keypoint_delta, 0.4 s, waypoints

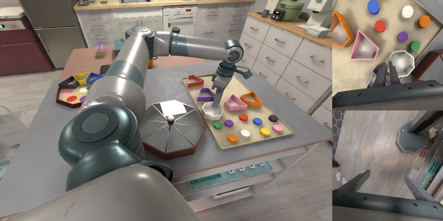R 524 241 -251, 0 100 0, -47 0 88, 128. L 244 500 561, 0 100 0, -56 0 -83, 12. Base. Head 62 44. Camera 535, 0 70 72, 100 0 0

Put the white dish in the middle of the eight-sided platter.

R500500500500500500500500500 L500500500506500508496500494 B500500500
